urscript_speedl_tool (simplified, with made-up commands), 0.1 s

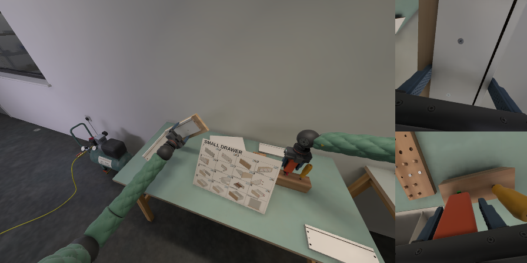R 523 648 495, 0 100 0, 94 0 -35, 64. L -99 564 720, 42 -7 91, -59 -77 22, 100. Base. Camera 802, 0 62 78, 100 0 0

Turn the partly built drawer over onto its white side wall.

right: speedl(in_tool([0.000, 0.000, 0.000, 0.00, 0.00, 0.00]), a=5)
right: rq_move(107)
left: speedl(in_tool([0.030, -0.002, -0.014, -0.14, -0.04, -0.75]), a=5)
left: rq_move(47)
set_base([0.000, 0.000, 0.00])
